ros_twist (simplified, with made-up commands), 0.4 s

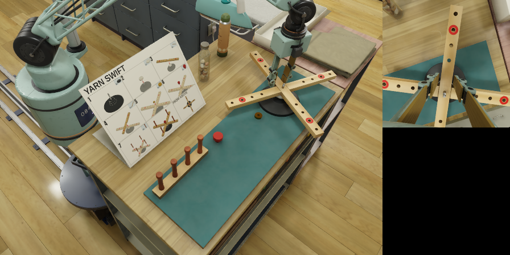R 914 364 107, 0 0 -100, 71 70 0, 50. Base. Camera 950 -652 995, -25 56 -79, 92 40 0

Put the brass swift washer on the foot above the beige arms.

twist: {linear: {x: -0.001, y: -0.010, z: 0.069}, angular: {x: 0.00, y: 0.00, z: 0.00}}
gripper: {position: 0.050}
cmd_vel: {linear: {x: 0.000, y: 0.000}, angular: {z: 0.000}}
